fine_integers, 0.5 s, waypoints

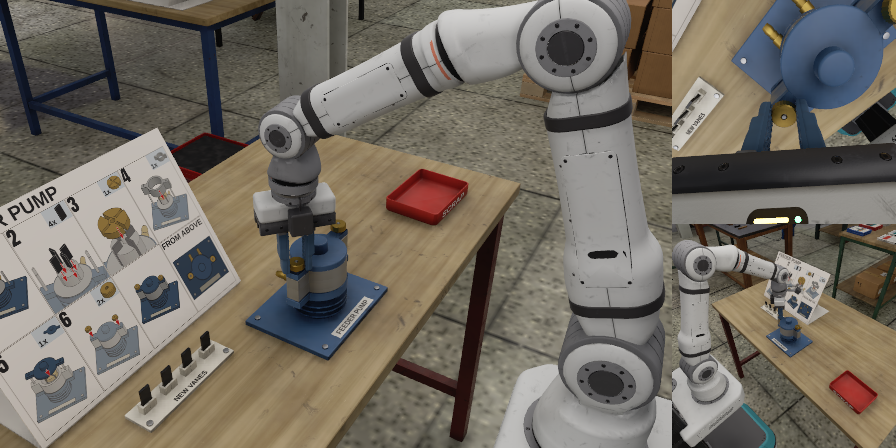R 513 -3 133, 0 0 -100, -73 -68 0, 23. Camera 113 694 725, 36 -76 -55, -90 -44 0
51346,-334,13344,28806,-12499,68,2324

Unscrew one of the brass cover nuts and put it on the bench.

51206,-368,13229,31131,3986,-23,37
